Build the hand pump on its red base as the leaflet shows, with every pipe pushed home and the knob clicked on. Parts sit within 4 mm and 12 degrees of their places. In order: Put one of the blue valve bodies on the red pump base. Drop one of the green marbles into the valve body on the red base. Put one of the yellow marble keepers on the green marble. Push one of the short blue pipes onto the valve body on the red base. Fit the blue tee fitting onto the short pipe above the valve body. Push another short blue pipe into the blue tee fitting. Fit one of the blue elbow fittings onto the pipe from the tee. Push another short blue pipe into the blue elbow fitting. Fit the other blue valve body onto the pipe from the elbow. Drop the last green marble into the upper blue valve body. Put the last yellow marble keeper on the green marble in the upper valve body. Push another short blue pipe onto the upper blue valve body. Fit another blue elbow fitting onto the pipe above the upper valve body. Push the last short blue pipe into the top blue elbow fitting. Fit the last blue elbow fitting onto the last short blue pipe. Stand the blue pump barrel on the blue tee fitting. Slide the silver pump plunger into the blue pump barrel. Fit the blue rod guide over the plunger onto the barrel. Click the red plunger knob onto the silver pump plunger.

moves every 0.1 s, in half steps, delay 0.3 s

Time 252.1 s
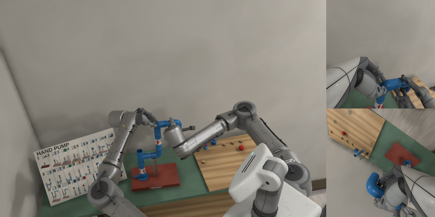C536 R495733535489497599495600503026t515528634i526571635m507571635r489547560e578709514 L475729533569572510514501401013t516464634i526436635m507434635r489456571e437715416

R496500496500502496500t499525492e488480496 Lt500495499i500502499m500502499
R496500496t499525492e488484496 Lt501492498i499504499m499503498r500500498
Rt499525492e490482496 L508500498t501493498r500500497
R498500496500500498500t499525492 Lt500493498r500500497
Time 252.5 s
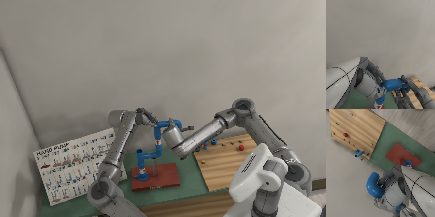C536 R495733535491497600498600503026t515528634i526571635m507571635r489547560e577705513 L475729533569572510514501401013t516465634i526436635m507435636r489456571e437715416

Rt499525492 Lt500494499r500500497
Rt499525492e494496498 Lt500495499r500499498
Rt499525492 Lt500495499
Rt499525492
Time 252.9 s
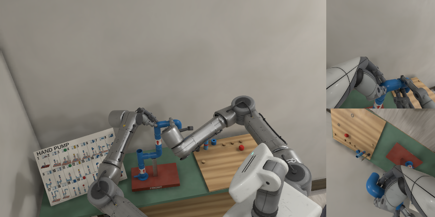C536 R495733535492496600499600504026t515528634i526571635m507571635r489547560e576701513 L476729533569572510514501401010t516463634i525438635m506435635r489456568e437715416

R498500496t499525492 L504502498t500495498m500503499
R504502496500504498500t499525492e494492498 L502502498t500498499i500499500m500501500r500500501
R510502496502506498500t499519495i498492498m499493498e490490496 L500502498t499502500i501495500m500498500r500501503
Rt500507498i500497499m500498499e494494498 Lt499507501i501492500m500496500r500501505
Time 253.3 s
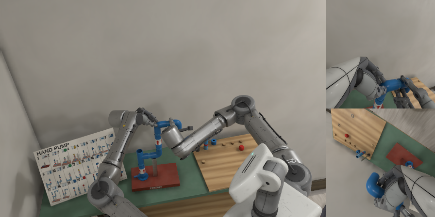C536 R496733535492497600499600503026t515528634i526571635m507571635r489547560e576700513 L476729533569572510514501401010t516463634i525438635m506435635r489455566e437715416

R504500498t500499500i501500500m501500500 L500500496
Ri501501500m501501500 Li500496501
Ri500501500m500501500
Rt500500499i500501500m500502500
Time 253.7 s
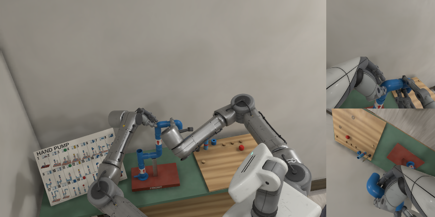C536 R497733535494496600500600504028t515527634i526572635m507571635r489547560e576699512 L475730533569572510514501401016t516465634i526433635m506432635r489456570e437715416

Rt500498500i500503500m500503500
Rt499494500i500507500m500507500r500499503
R502498498500502500500t499493500i499510500m499508500r500499506
Rt499495500i499507500
Rt500498500r500499506
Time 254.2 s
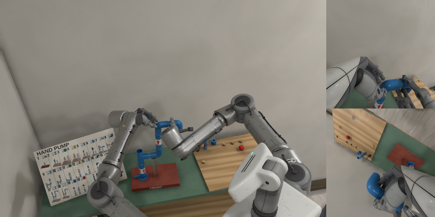C536 R497733535494496600500600504032t515525633i527574635m508574635r489547560e576698512 L475730533569572510514501401021t515468634i525430636m506431635r489456571e437715415

Ri500499500r500499505
R500498494i500499500r500498504 L500496496
R501498480r500499503e492484496 L490486496
R503500462t500501500i500499500m500498500e482468490 L476476493
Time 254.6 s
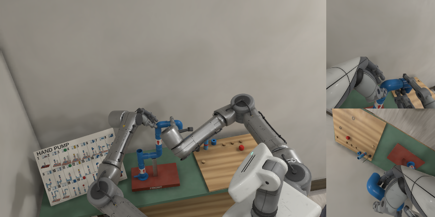C536 R497733535495496600500600504047t513519634i526583635m507582635r489545568e576698512 L475730533569572510514501401021t515468634i525430636m506431635r489456571e437715415

R503498446500502502500i499500500m500499500e476456485 L462472485504496502500
R504496436496504504500t500507500i500497500m500497500r500500499e475444481 L451478475510494504500
R506486422490508510500t500501500i500499500m500499500r500499500e471430473 L433498460516490508500
R512472412486514516500t500502500i500497500m500498500r500499500e477412465 L419516450522486511500
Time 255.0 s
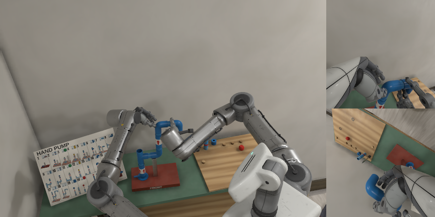C536 R497734530495496600500600504045t514520634i526581635m507581635r489544571e573692510 L472727532569572511514501401021t515468634i525430636m506431635r489456571e436713414

R528444427481518519500t500508499i500496500m500495499r500500499e503390460 L416530442526484513500
R543422455477520521500t500500501i500499500m500499500r500501500e543394469 L418536442528484513500
R552416495475524525500t500504500i500498500m500498500e574430490 L426542444530482515500
R555426534475526525500t499496500i500501500m500502500r500500501e588466504 L431546448530482515500
